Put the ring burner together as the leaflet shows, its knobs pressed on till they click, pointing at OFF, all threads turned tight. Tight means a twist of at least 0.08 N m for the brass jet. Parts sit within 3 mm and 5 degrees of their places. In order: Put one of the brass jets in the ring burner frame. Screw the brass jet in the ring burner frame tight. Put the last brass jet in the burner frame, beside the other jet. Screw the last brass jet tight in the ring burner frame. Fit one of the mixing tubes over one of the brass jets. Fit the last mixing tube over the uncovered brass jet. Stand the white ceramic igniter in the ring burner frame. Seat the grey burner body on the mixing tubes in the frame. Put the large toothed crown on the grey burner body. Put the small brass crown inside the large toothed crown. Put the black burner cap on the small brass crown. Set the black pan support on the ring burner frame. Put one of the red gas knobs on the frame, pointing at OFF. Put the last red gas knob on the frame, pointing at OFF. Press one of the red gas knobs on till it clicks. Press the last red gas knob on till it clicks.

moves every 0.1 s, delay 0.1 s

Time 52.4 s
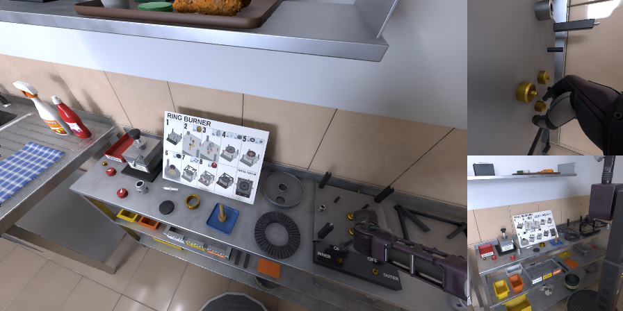C548 R617662310570572495506500600020t513517605i513562605m505537562r491534555l482532549e609583246

R499483500
R499475500
R499474500
R499479500
R499489500
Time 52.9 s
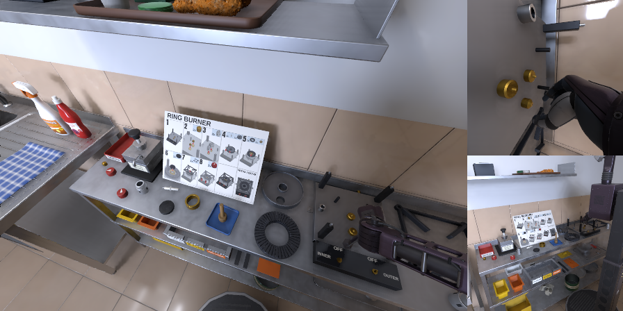C548 R617654310569572496506500600020t513517605i513562605m505537562r491534555l482532550e611579244

hold
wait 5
Rt499499500i500501501m500500501
Rt499493501i501508502m499500510
Rt499484501i503518501m499508527
Rt500477499i506522499m499531539
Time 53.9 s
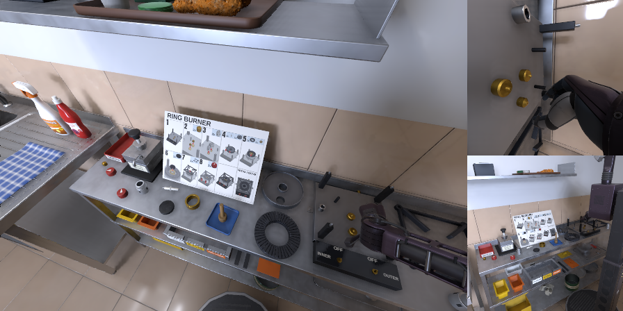C548 R617652310570572495506500600026t512513605i513567607m505536568r491534555l482532550e611577243

Rt501479498i505518498m500549532
Ri504510498m501538516
Rm501527502
hold
hold
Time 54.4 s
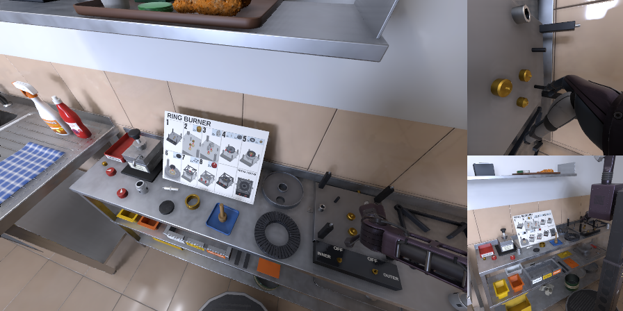C548 R617652310570572496506500600080t513490603i520588605m505586606r491534555l482532550e611577243

hold
hold
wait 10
R499491500493496501500t500502500i500499500m500498500
R499484500487492502500t499504501i500497501m500499500
R500478501483489503500i500497501m500496500
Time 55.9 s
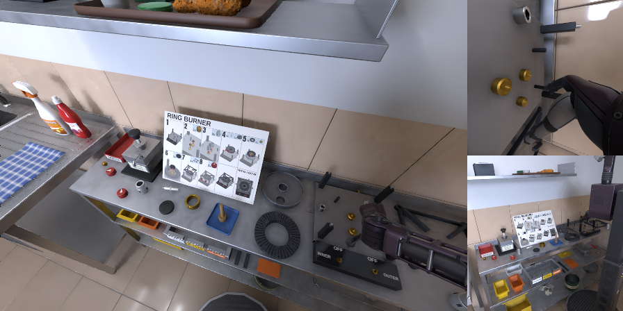C548 R617651310569572494504505600080t513491603i520588605m505589605r491534555l482532550e612577243

R499479501482489504500t500504501i500496500m500494500
R500479501482488505500t500507502i500497501m500497501
R500480501482488506500t500505500i500496500m500495500
R500482501484488508500t500504500i500499500m500498500
R500485501485488510500t500507501i500497501m500496500r500500498l500501499
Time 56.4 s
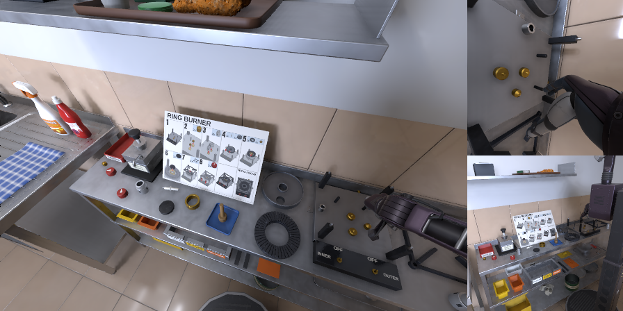C548 R617641310565574486484532593071t513498605i520582606m505583605r491534555l482532550e614568241

R500489500487487512500t500502499i500497499m500496500r500500501l500501500
R501493500489488514500t500503499i500497499m500495500
R501497500492489515500i500497499m500495500
R500501500495491516500t500504500i500496500m500495500
R500506499498492516500i500495500m500495500
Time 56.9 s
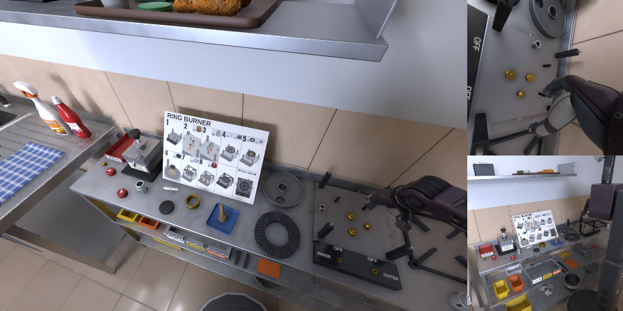C548 R617638311553583483461542582062t513503604i520579605m505577605r491534556l482533550e615564241

R501509499501494517500t500506500i500495500m500495500
R501512499503495517500t500504500i500496500m500496500
R502513499504496517500t500504500i500495500m500495500
R501514499505496517500t500504500i500495500m500496500
R501515499505496516500t500505500i500495500m500495500
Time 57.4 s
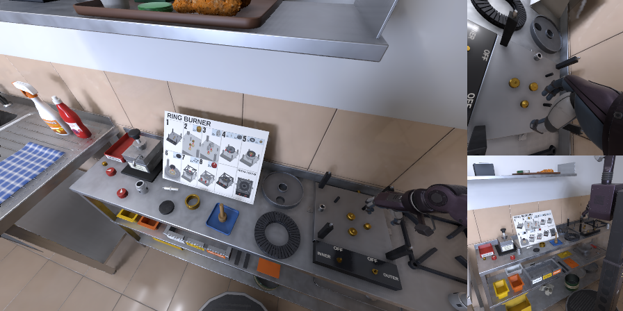C548 R617643311531595489443528577049t513509604i519571605m505570605r491534556l482533550e615564240

R501515499506497516500i500495500m500496500
R501515500506497516500t500502500i500499500m500499500
R501517500506497514500t500507499i500497499m500496499r500500498l501500499
R500518500505498511500t500501500i500499500m500499500r500499500l501500500
R499514500503499506500t500505500i500496500m500497500r500500499
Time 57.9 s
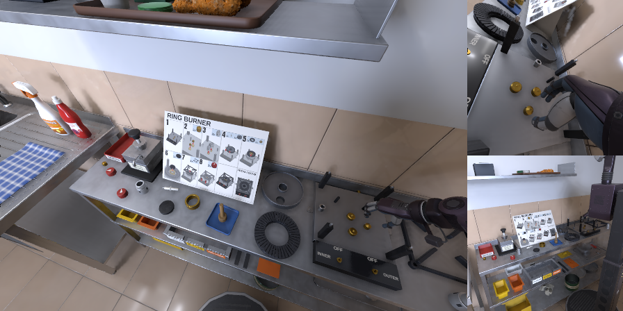C548 R618651311504600499434503575036t513516604i519565605m505564605r491534555l482533549e613571242

R498506500t500501500i500499500m500499500r500500501
Rt500506500i500497500m500497500r500500499
Rt500498500i501500500m501500500r500500501
Rm500501500
Rm500501500
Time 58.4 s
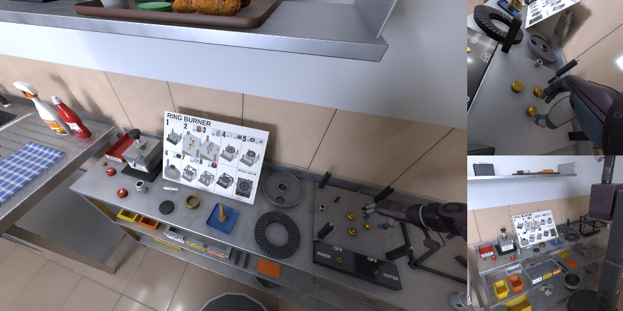C548 R617654311500600501434499575031t513518604i520562605m505562605r492534555l482533550e612574244

hold
hold
R498509500
R498518500499500499500
R498524500e493514510
R498521500499499498500
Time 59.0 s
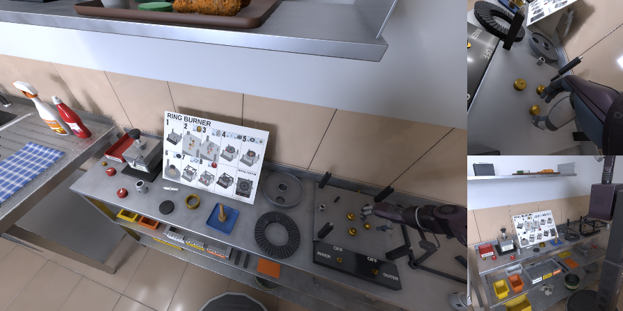C548 R617658311501600501434500575034t513516604i520563605m505563605r492534556l482533550e611576245

R498513500
R498506499
hold
Rt500505500i499495500m500495500
hold
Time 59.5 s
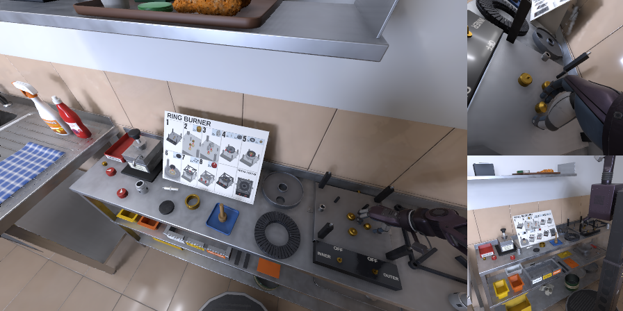C548 R617663311502600500433501575035t513516604i520563605m505563605r492534556l482533550e610579247

Rm500495500
Rt500504500i500495500m500495500
Rt500503500m500495500
Rt500503500i500495500m500495500
Rt500504500i500495500m500495500
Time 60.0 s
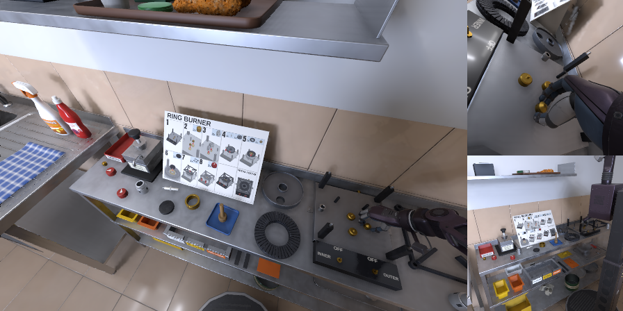C548 R617663311502600500433501575021t513522604i520557605m505555605r492534556l482533550e610579247

Ri500495500m500495500
Rt500504500i500495500m500495500
Rt500499500i500495500m500501500
Ri500494500m500501500
Rt500506498i500498499m500496498r500500499
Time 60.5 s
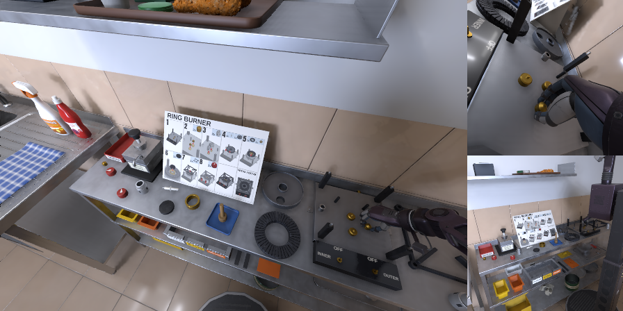C548 R617662311502600500433501575015t513523605i520551606m505551606r492534556l482533550e610579247

Rt501514497i499496498m500493498r500500497l500500498
Rt502518495i499495497m500492497
Rt501512497i499496498m500495498
Ri499495498m499494497r500500498l501500498
Rr500500498
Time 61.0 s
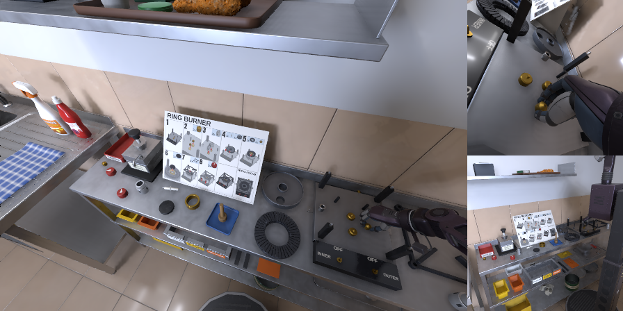C548 R617663311502600500433501575012t513526604i520550605m506550605r492534553l482533548e610579247

Rr500500498l500500498
Rt501512496r500500498l500500498
Rr500500498
R499493501
R498481501500498500500r500500498l500501498
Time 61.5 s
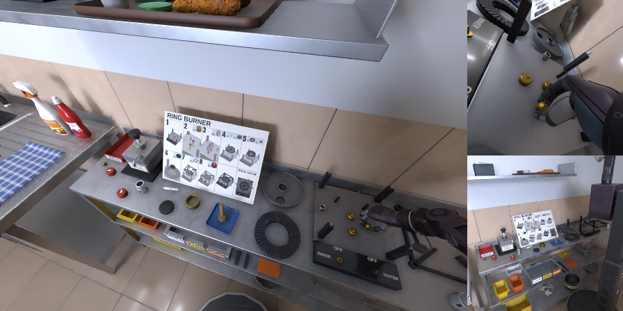C548 R617663311502600500433501575011t513526604i520550605m505549605r492534550l482533545e610579247

R495475503500494500500
R491478506500488501500
R489487509500483501500
R488492511500480501500t500511497r500501499l500501499
R487495511499480500500
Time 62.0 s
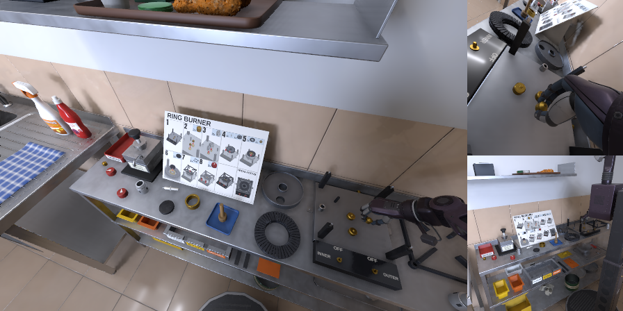C548 R614654313501600500422501563011t513526604i520550605m505549605r492534548l482534543e611576248

R487496511499480500500
R487497510500480501500
R487497510500480501500r500501499
R488500509500482500500
R490505507500486500500
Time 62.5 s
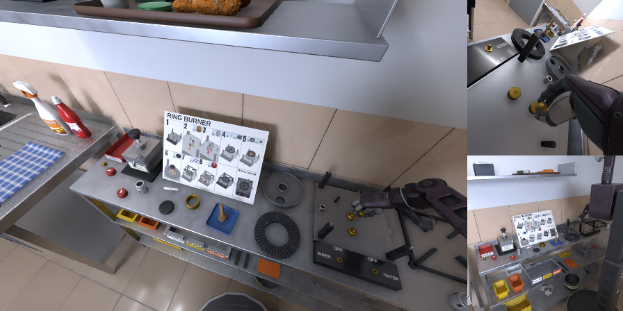C548 R609653318500600500407500537012t513526604i520550605m505549605r492535547l482535542e606581259

R493508504500491500500
hold
hold
hold
hold
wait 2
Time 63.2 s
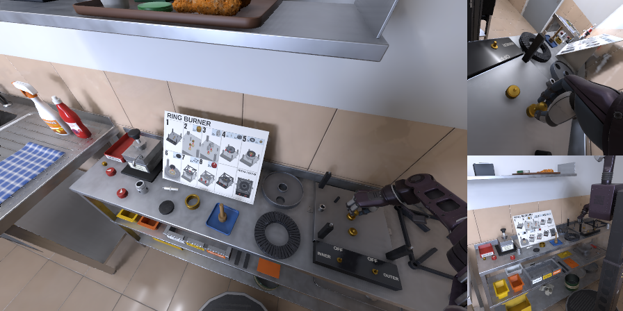C548 R607655320500600500403500524012t513526604i520550605m505549605r492535547l482535542e602583265

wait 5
R498503498
R497506498
R497508499
R498507500
hold
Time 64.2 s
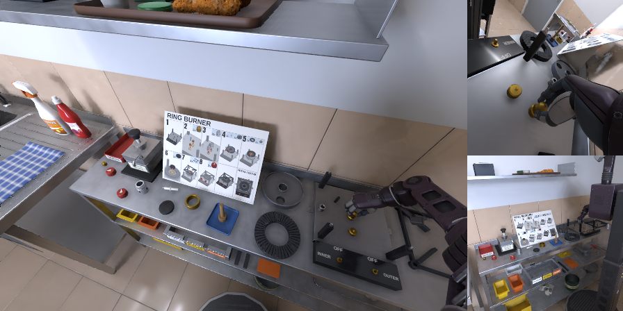C548 R607658320500600500403500524011t513526604i520550605m505549605r492535547l482535542e601584265

hold
Rt499512496i498494498r499501500
Rm500494497
Rm500493497
R499500499500506500500t500513496
R499499499500517500500e512494483
R499499499500533500500
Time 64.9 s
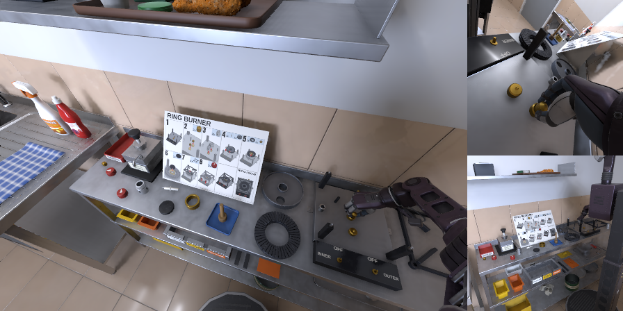C548 R607659320500600500404500528011t512526604i519550605m505549605r491536547l482535542e601585265

R499499499500548500500t500514496i499493498
R499499500500554500500
R499499500501549500500t501514496m500492497
R499500500501542500500e511479483
R500500500500537500500
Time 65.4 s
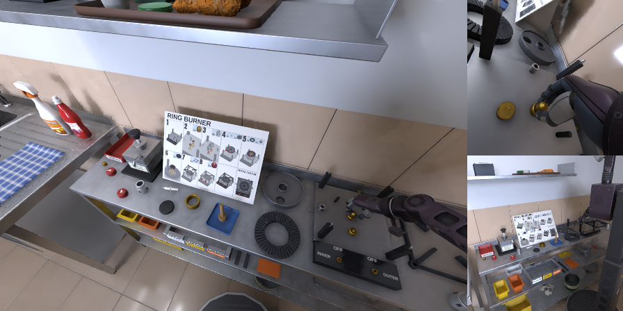C548 R607659320501600500447501585011t511526604i520550605m505550605r491536547l482535542e610578249

R500499500500528500500
R499499500500520500500
R499500499501516500500
R499500500500515500500e501491505
R498500499500514501500
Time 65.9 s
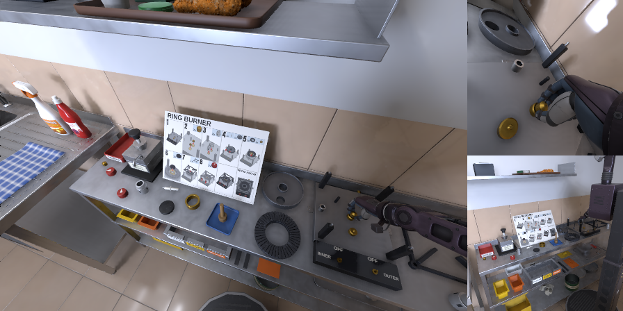C548 R607659320501600500483500599011t512526604i520550605m505550605r491536547l482535542e613571248

R498500499500514501500
R499500499500515500500
R499499500500515500500t503513496m500491496
R499500499500520500500
R499500499500532500500
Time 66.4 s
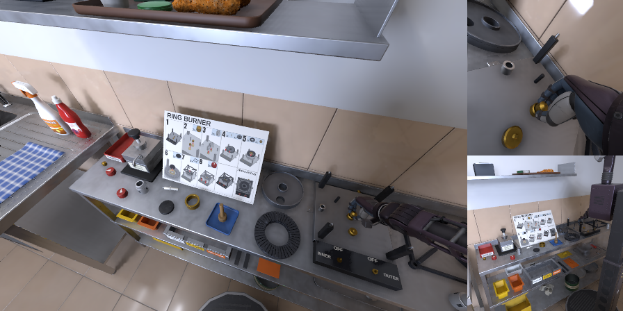C548 R607658320500600500506500600011t512526604i520550605m505550606r491536547l482535542e613571246

R499500500500545499500e496513503
R499499500500556499500
R499499500501561499500
R499500500501564500500
R499500499500563500500e481525531
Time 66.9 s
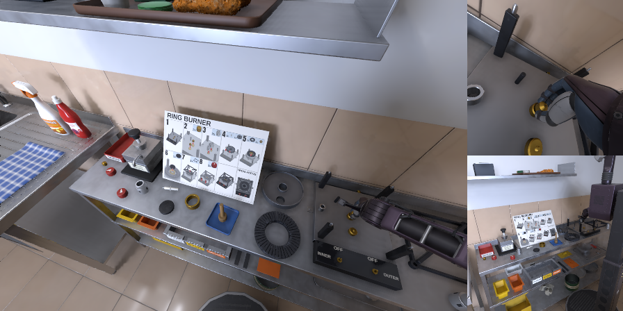C548 R607658320500600500575500566011t513526604i520550605m505549605r491536547l482535542e610578249

R498500499499552500500e483513532
R497500500499538500500e488493536
R498500500499529500500e491479538
R499499499500527500500e491476537
R499499499499527500500e488480534
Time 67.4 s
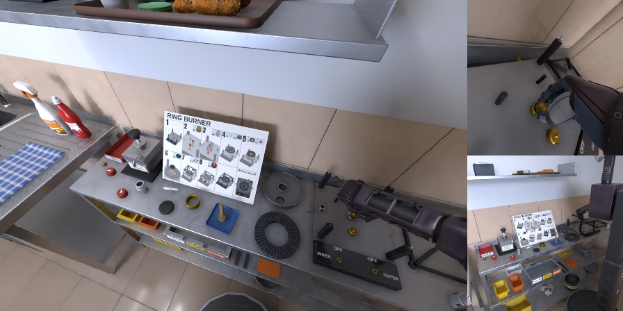C548 R607659320500600500600500501011t513526604i520550605m505549605r491536547l482535542e604580264

R499499499499528500500e486484531
R499499500499528500500t501510497i499494498m500494497e485487527
R499499500500520500500t500504499i500498499m500498499
Rt500499500i500501500m500501500
Rt500497500i500504500m500503500
